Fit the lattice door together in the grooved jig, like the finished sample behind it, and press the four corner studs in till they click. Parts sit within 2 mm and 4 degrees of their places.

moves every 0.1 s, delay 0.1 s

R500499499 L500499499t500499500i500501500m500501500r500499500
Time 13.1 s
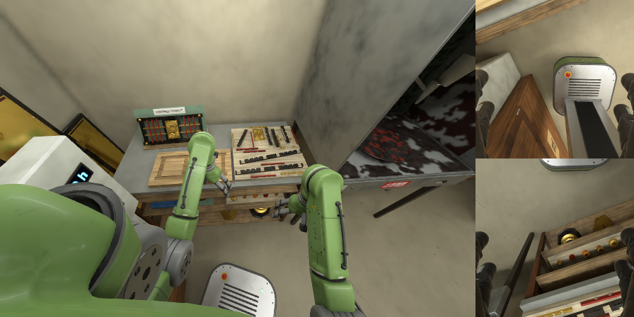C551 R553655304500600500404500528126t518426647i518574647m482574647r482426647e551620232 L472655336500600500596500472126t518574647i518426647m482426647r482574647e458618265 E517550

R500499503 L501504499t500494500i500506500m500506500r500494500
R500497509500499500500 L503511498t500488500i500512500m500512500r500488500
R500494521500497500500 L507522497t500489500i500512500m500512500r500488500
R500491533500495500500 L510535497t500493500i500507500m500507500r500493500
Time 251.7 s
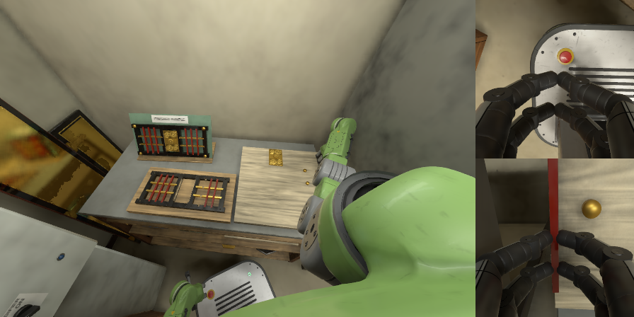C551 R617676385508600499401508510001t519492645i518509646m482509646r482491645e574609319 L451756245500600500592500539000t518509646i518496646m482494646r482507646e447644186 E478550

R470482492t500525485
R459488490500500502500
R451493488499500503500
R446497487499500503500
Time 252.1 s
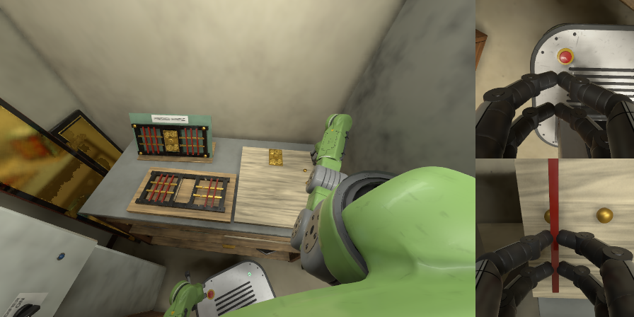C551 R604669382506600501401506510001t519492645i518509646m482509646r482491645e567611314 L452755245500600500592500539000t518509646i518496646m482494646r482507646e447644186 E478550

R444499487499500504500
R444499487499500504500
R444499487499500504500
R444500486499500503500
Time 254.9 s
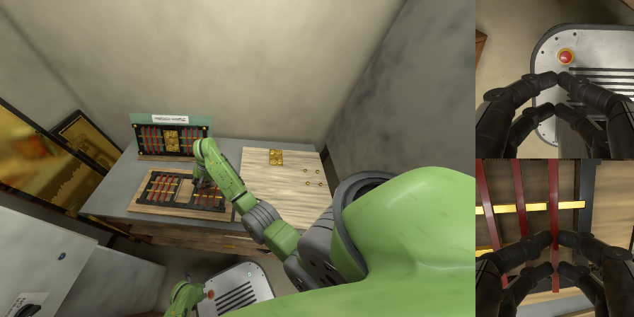C551 R458671348480598500402480510001t519492645i518509646m482509646r482491645e518628290 L452756245500600500592500539000t518509646i518496646m482494646r482507646e448644186 E478550

hold
hold
hold
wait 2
R501502500
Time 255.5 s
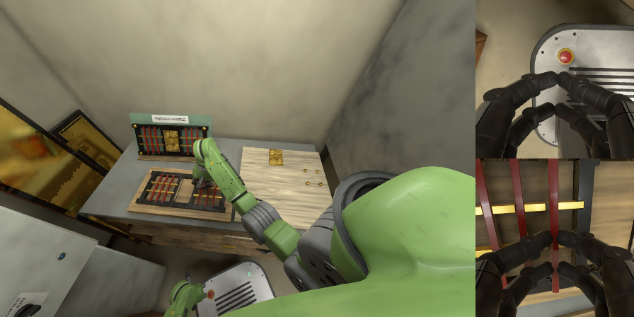C551 R458671348480598500403480510001t519492645i518509646m482509646r482491645e518628290 L452756245500600500592500539000t518509646i518496646m482494646r482507646e448644186 E478550

R501504500500499500500
R501505499
R501505500
R501503501
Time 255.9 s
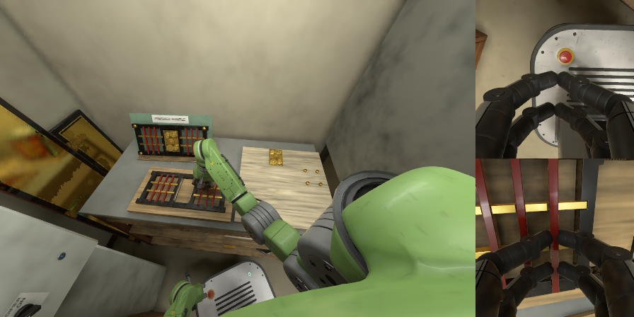C551 R458673348480598499402480509001t519492645i518509646m482509646r482491645e518628290 L452756245500600500592500539000t518509646i518496646m482494646r482507646e447644186 E478550

R501501503
R501500502502500500500
R502501501503500500500
R504501500
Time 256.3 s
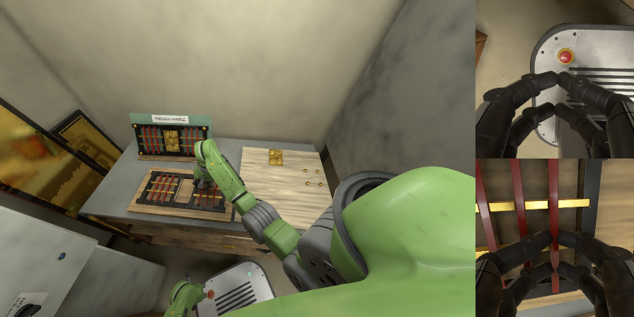C551 R458674349480598500402480509001t519492645i518509646m482509646r482491645e518629290 L452756246500600500592500539000t518509646i518496646m482494646r482507646e447644186 E478550

R505501499501500499500
R502501500500501494500
R500503500499501489500
R499504500498500486500
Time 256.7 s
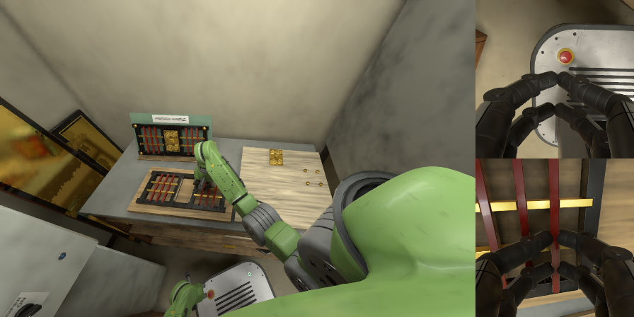C551 R459675349485599502402485509001t519492645i518509646m482509646r482492645e517627291 L452756246500600500592500539000t518509646i518496646m482494646r482507646e448644186 E478550

R498504499498500487500
R499503498499500491500
R500502497
R501501496
